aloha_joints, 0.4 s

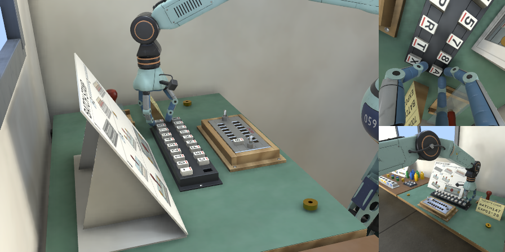R joints 19 62 45 3 65 -17, 634 -223 862, 1 0 -100, 100 -6 1, 28, tips 0 -40 147, 11 7 147, -12 7 147. Torso joints 283. Base. Camera 880 904 1307, -27 -88 -38, -95 32 -5
[0.329, 1.090, 0.794, 0.050, 1.131, -0.288, 0.20, 0.000, -0.040, 0.147, 0.011, 0.007, 0.147, -0.012, 0.007, 0.147, 0.283, 0.000, 0.000, 0.000]

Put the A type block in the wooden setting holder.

[0.329, 1.093, 0.790, 0.050, 1.131, -0.288, 0.17, 0.000, -0.036, 0.147, 0.010, 0.006, 0.147, -0.011, 0.006, 0.147, 0.283, 0.000, 0.000, 0.000]
